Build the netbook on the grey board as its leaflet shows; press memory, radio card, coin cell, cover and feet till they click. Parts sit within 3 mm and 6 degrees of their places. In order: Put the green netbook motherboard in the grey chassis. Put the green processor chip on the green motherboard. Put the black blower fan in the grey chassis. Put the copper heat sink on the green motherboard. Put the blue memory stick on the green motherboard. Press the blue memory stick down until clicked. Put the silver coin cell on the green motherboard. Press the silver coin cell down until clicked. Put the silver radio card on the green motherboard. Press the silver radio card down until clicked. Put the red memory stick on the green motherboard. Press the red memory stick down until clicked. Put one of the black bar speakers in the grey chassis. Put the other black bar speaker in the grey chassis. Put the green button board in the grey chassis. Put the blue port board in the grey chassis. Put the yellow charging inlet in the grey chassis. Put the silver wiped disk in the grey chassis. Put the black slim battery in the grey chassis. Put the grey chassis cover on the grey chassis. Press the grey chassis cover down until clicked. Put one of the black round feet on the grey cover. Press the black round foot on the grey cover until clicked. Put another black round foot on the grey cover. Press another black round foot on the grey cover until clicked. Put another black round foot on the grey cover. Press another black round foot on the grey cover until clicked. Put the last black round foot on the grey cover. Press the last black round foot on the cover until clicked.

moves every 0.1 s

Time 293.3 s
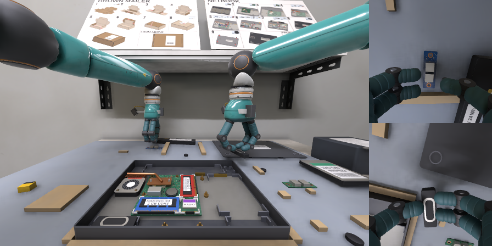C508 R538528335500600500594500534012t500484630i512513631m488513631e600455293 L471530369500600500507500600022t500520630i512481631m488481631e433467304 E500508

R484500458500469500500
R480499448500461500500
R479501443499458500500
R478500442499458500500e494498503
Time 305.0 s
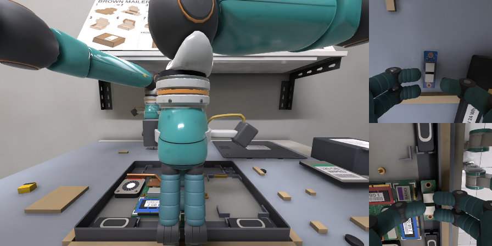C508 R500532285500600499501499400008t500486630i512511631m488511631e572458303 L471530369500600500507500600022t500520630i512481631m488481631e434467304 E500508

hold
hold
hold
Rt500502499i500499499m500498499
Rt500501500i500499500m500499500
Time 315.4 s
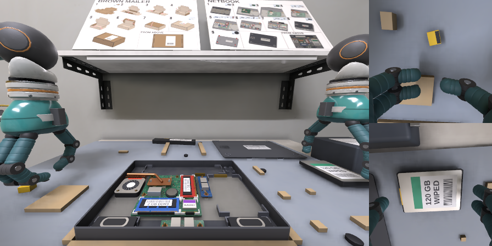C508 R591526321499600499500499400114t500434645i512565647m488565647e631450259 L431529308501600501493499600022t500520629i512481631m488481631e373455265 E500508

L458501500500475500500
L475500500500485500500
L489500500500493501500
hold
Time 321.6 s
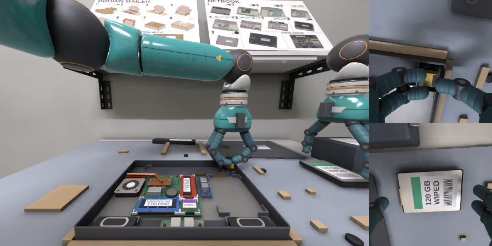C508 R591527321500600499500499400114t500434645i512565647m488565647e630450259 L531531323500600500600500508008t500514629i512487631m488491629e458468303 E500508

Lt500498500i500504498
Lt500499500i500501499
Lt500501500i500499500m500499500
Lt500502499i500497500m500498500
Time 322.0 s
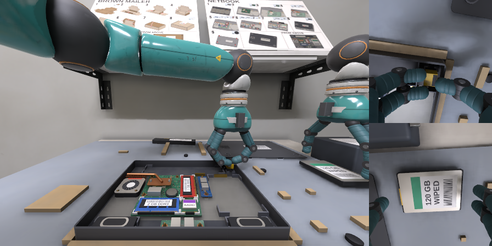C508 R591527321500600499500499400114t500434645i512565647m488565647e630450259 L531531323500600500600500508008t500514629i512487631m488491629e458468303 E500508

Lt500504499i500496500m500496500
Lt500503500i500497500m500494501
hold
Lm500496501
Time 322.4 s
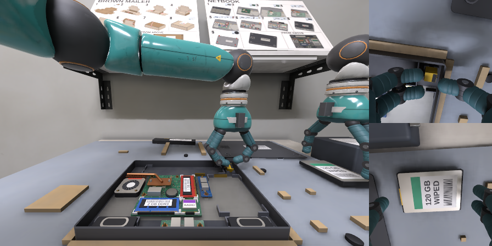C508 R591527321500600499500499400114t500434645i512565647m488565647e631450259 L531531323500600500600500508016t500518629i512483631m488485630e458468303 E500508

hold
L500497500
L500493500
L500491500
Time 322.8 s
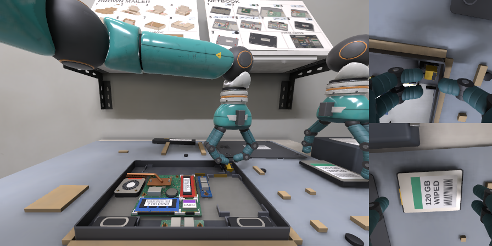C508 R591527321500600499500499400114t500434645i512565647m488565647e630450259 L531530323500600500600500508017t500518629i512483631m488484630e458467303 E500508

L500491500
hold
L500498500
hold
hold
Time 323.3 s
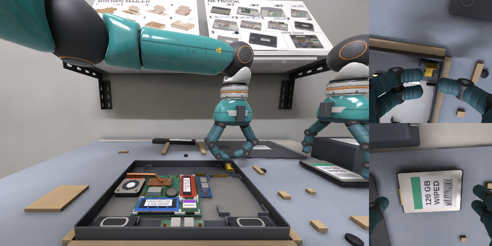C508 R591527321500600499500499400114t500434645i512565647m488565647e630450259 L531528323500600500600500508017t500518629i512483631m488484630e458466303 E500508

L496498500500500503500t500508500i500492500m500492500
L491495499499500506500t500516502i500484502m500483502
L483492499499500511500t500518508i500476513m500476513
L477490499499500515500t500518512i500482512m500482512
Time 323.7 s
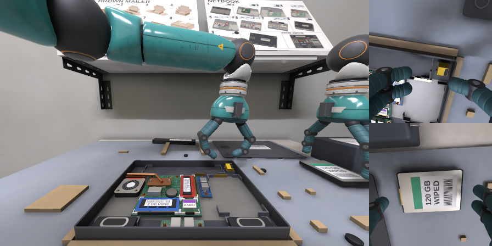C508 R591527321500600499500499400114t500434645i512565647m488565647e631450259 L525525323488599499599512508052t500534634i512465639m488465638e459464303 E500508

L480491500499500514500t500512511i500489509m500489510
L487494500499500510500t500504504i500498501m500498502
L493497500t500504505i500497504m500497504
hold
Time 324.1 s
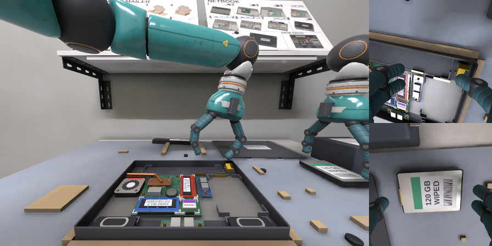C508 R591527321500600499500499400114t500434645i512565647m488565647e630450259 L520523323477597498597523508069t500543644i512457645m488457645e462461302 E500508

hold
hold
hold
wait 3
L500505500
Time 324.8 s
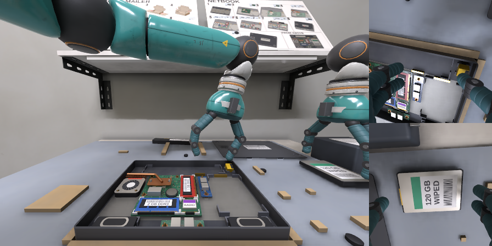C508 R591527321500600499500499400114t500434645i512565647m488565647e631450259 L520523323477597498597523508072t500545646i512456647m488456647e462461302 E500508

L500511500
L500512500
L500509500
hold
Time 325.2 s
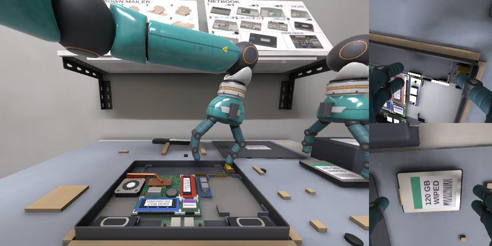C508 R591527321500600499500499400114t500434645i512565647m488565647e631450260 L520526323478597499597522508070t500543645i512456647m488456647e461463303 E500508

hold
L499506499t500503501
Lt500504501
L498506498
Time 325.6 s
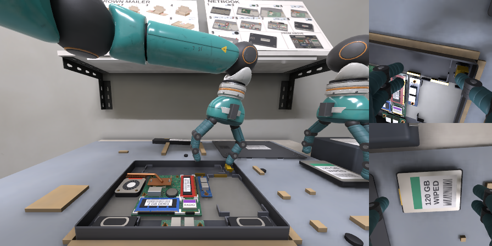C508 R591527321500600499500499400114t500434645i512565647m488565647e631450260 L520526323478598499597522508069t500542645i512456647m488456647e461463303 E500508

L498505498t500505501
L498505498t500505501
L499505498
Lt500505500
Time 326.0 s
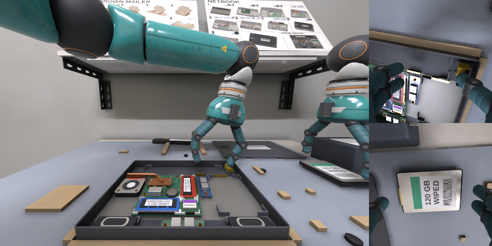C508 R591527321500600499500499400114t500434645i512565647m488565647e631450260 L520526322478598499597522508071t500544646i512456647m488456647e461463303 E500508

L499504500
L498500502
L498496504
L499492505
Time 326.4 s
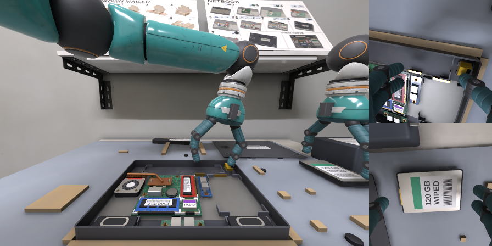C508 R591527321500600499500499400114t500434645i512565647m488565647e631450259 L520526322477597499597523508075t500548646i512456647m488456647e461462303 E500508

L501490503t500499500
L501493502t500497500
L500497501
hold
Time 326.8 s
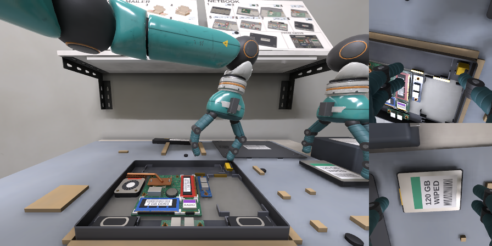C508 R591526321500600499500499400114t500434645i512565647m488565647e631450259 L520523323477597498597523508073t500546646i512456647m488456647e462461302 E500508

hold
L499500502t500499500
L499500503
L499505503
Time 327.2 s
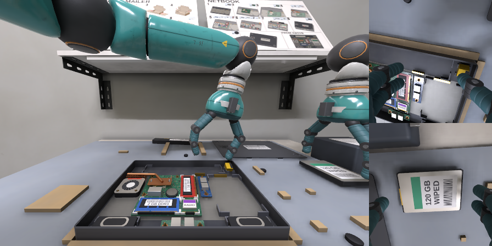C508 R591527321500600499500499400114t500434645i512565647m488565647e631450259 L520523324477597498597523508072t500545646i512456647m488456647e462461302 E500508

L500510501
L500512500
L500509500
hold
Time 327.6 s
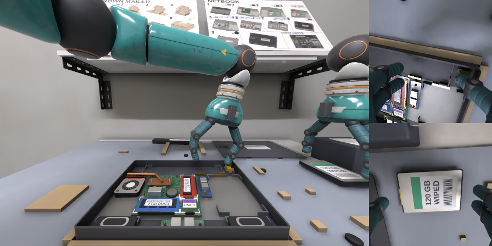C508 R591527321500600499500499400114t500434645i512565647m488565647e631450259 L520527324477597498597523508071t500544645i512456647m488456647e462463302 E500508

L500502500
L500502499
L500502498t500501500
L500502497499500501500
L500501496
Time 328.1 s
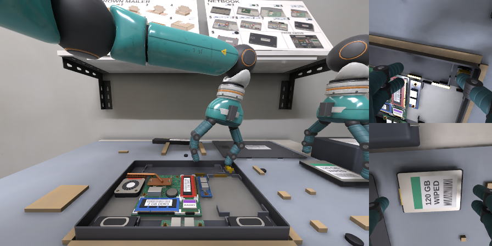C508 R591527321500600499500499400114t500434645i512565647m488565647e631450259 L520527324477597498597523508071t500544645i512456647m488456647e462463302 E500508

L500501496t500502500
L500502496500500501500
L500502497
L499502497
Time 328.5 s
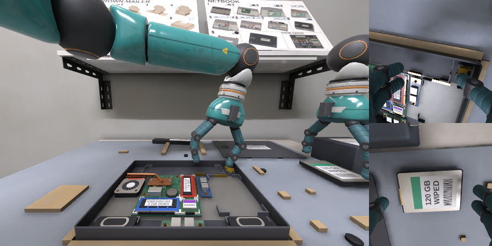C508 R591527321500600499500499400114t500434645i512565647m488565647e631450259 L520527322477597498597523508071t500545645i512456647m488456647e461463302 E500508

hold
L500501499t500502501
L500497502
L500493504
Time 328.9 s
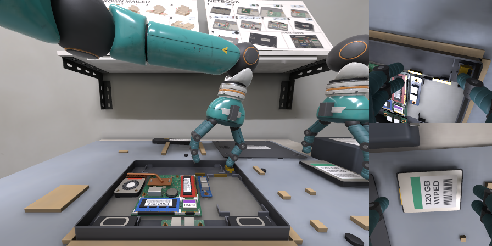C508 R591527321500600499500499400114t500434645i512565647m488565647e631450259 L520526322477597498597524508073t500546646i512456647m488456647e461463302 E500508

L500490505
L500490505t500499500
L500493504
hold
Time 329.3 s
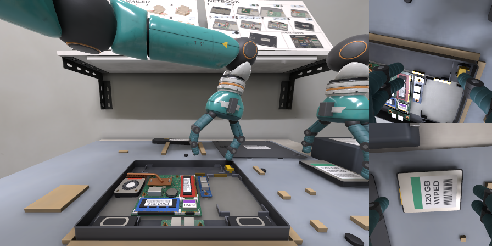C508 R591527321500600499500499400114t500434645i512565647m488565647e631450259 L520523324476597498597524508073t500546646i512456647m488456647e462461302 E500508

hold
hold
R500506500 L493500502500500498500
R501513499 L484500505501500496500
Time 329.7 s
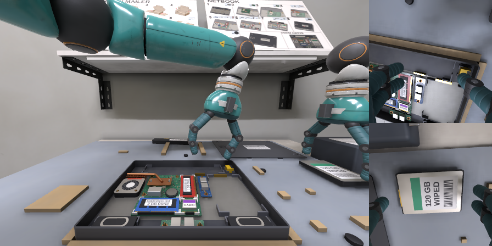C508 R591528321499600499500499400114t500434645i512565647m488565647e630450260 L518523325478597498597522508073t500546646i512456647m488456647e460461303 E500508

R501515500 L469501511501500492500
R500512500t500506500i500496500m500496500 L457501515501500489500e437499505
R499507500t500507500i500495500m500495500 L451501517501500487500
Ri500495500m500495500 L454502515501500487500
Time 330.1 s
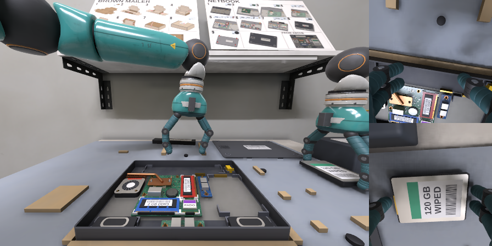C508 R591533320499600499500499400105t500439645i512561647m488561647e631452260 L500523331494600500599506509073t500546646i512456647m488456647e437461304 E500508

Ri500495500m500495500 L468506511500500491500
Ri500495500m500495500 L482509506500500496500
Rt500501500i500495500m500495500 L494507502
Rt500502500i500495500m500495500 L499502500500500500500
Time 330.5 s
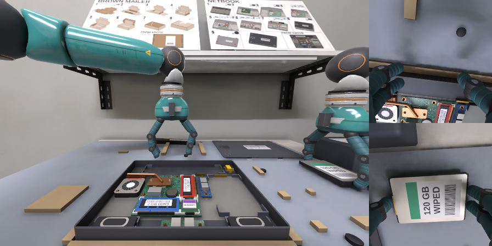C508 R591533320499600499500499400098t500441645i512556646m488556646e630452260 L494526334500600501600500508073t500546646i512456647m488456647e424463303 E500508

Rt500503500i500494500m500495500
Rt500503501i500497501m500498501 L500500500
Rt500510502i500493501m500494501
Rt500516501i500489501m500489501
Rt500517501i500487501m500487501
Rt500518500i500486500m500486500
Ri500485500m500485500
hold
R500496500m500486500
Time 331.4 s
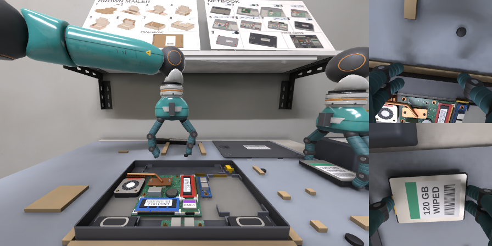C508 R591533320499600499500499400094t500442646i512554647m488554647e630452260 L494526334500600501600500508073t500546646i512456647m488456647e425463303 E500508

R500491500
R500486500
R500485500
R500490500
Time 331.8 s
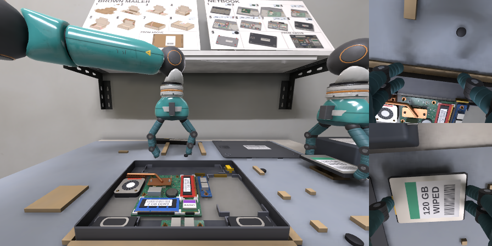C508 R591528320499600499500499400095t500442646i512554647m488554647e631450259 L494526334500600501600500508073t500546646i512456647m488456647e425463303 E500508

hold
hold
hold
R492499498
R482499496
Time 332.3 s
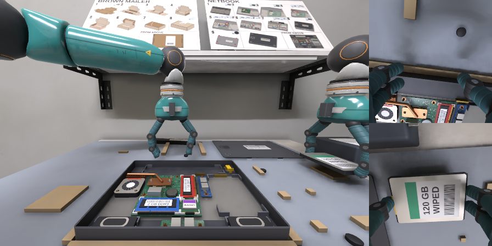C508 R590527320499600499500499400095t500442646i512554647m488554647e630450259 L494526334500600501600500508073t500546646i512456647m488456647e425463303 E500508

R466499492e493498512
R453498488
R442498485
R437497484
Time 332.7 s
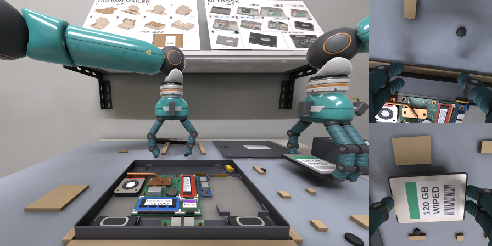C508 R571526315500600499500499400095t500442646i512554647m488554647e626450267 L494525334500600501600500508073t500546646i512456647m488456647e425463303 E500508

R436497484501500500500e474502536
R435498484e469500537
R436498485e463500538
R437498485
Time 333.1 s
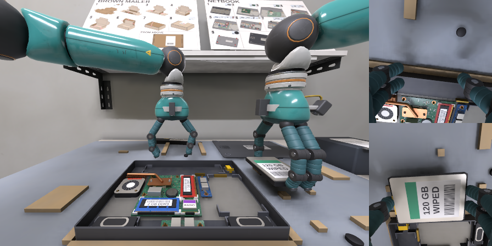C508 R544525309500600500500500400095t500442646i512554647m488554647e613451283 L494526334500600501600500508073t500546646i512456647m488456647e425463303 E500508

R441499485
R450503487
R470510493
R489514498
